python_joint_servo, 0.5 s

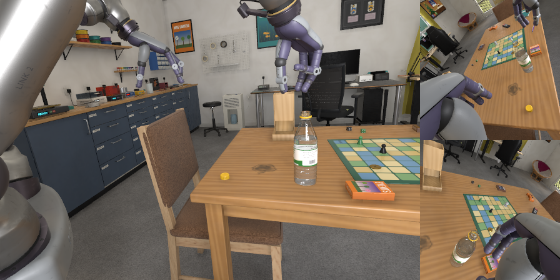R joints 0 29 70 -23 48 15, 627 -357 1043, -5 12 -99, 98 -16 -7, 38, tips 17 27 136, 25 81 138, 6 81 137, -11 30 86. L joints -44 18 107 -43 40 47, 464 -10 1083, 0 0 -100, -93 36 0, 106, tips 17 12 136, 28 -115 137, 5 -116 138, -18 -116 134. Camera 123 -700 1099, 57 78 -28, 79 -61 -10
right.servo_j([0.004, 0.505, 1.215, -0.395, 0.845, 0.266])
right.gripper.move(0.038)
right.move_thumb(0.017, 0.027, 0.136)
right.move_index(0.025, 0.081, 0.138)
right.move_middle(0.006, 0.081, 0.137)
right.move_ring(-0.011, 0.030, 0.086)
left.servo_j([-0.768, 0.321, 1.861, -0.754, 0.702, 0.818])
left.gripper.move(0.106)
left.move_thumb(0.017, 0.012, 0.136)
left.move_index(0.028, -0.115, 0.137)
left.move_middle(0.005, -0.116, 0.138)
left.move_ring(-0.018, -0.116, 0.134)

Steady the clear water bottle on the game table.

right.servo_j([0.008, 0.714, 0.981, -0.305, 0.796, 0.200])
right.gripper.move(0.050)
right.move_thumb(0.017, 0.019, 0.137)
right.move_index(0.025, 0.085, 0.138)
right.move_middle(0.005, 0.084, 0.138)
right.move_ring(-0.011, 0.030, 0.088)
left.servo_j([-0.767, 0.321, 1.860, -0.751, 0.702, 0.816])
